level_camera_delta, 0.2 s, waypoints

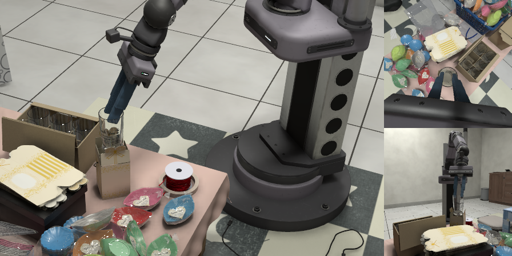R -145 856 1245, -39 91 -12, -30 -1 95, 27. Camera 1091, 3 58 81, 100 -5 0

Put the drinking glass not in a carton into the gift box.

R500541500500500500507
